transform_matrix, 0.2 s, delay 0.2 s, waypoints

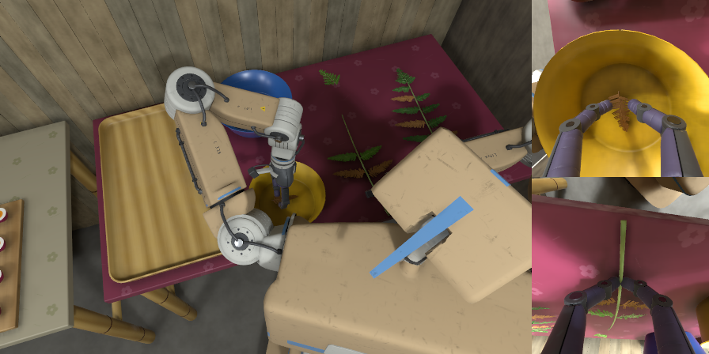R 343 14 17, 34 24 -91, -57 82 0, 0, tips 0 -8 145, 0 8 146. L 249 273 36, -24 2 -97, 83 52 -19, 20, tips 0 19 146, 0 -18 147. Base. Camera -167 151 949, 45 17 -88, 25 -97 -6
right matrix: -0.744 -0.574 0.342 0.343 -0.521 0.819 0.242 0.014 -0.419 0.002 -0.908 0.017; gripper: 0.000; thumb: 0.000 -0.008 0.145; index: 0.000 0.008 0.146
left matrix: -0.499 0.833 -0.240 0.249 0.854 0.519 0.024 0.273 0.145 -0.193 -0.971 0.036; gripper: 0.020; thumb: 0.000 0.019 0.146; index: 0.000 -0.018 0.147
base: 0.000 0.000 0.000

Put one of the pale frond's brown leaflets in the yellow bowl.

right matrix: -0.744 -0.574 0.343 0.343 -0.521 0.819 0.242 0.013 -0.420 0.002 -0.908 0.017; thumb: 0.000 0.004 0.140; index: 0.000 -0.011 0.136
left matrix: -0.499 0.832 -0.240 0.249 0.854 0.519 0.024 0.273 0.144 -0.193 -0.971 0.035; gripper: 0.027; thumb: 0.000 0.023 0.146; index: 0.000 -0.022 0.147
